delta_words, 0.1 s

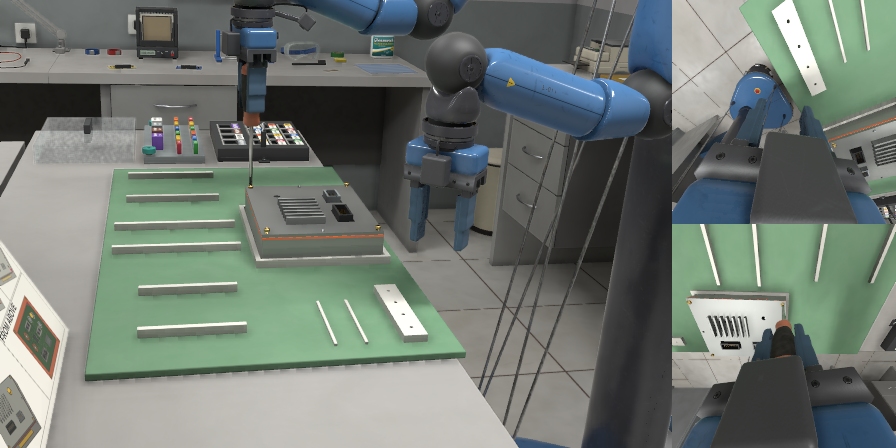R -124 279 1344, 0 100 0, -41 0 91, 30. L 154 374 1021, 0 100 0, -88 0 48, 50. Base. Camera 1342, 2 34 94, 100 -5 0

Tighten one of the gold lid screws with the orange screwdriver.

R up 1 near 1 ccw 29 close 29 L right 0 B500500500
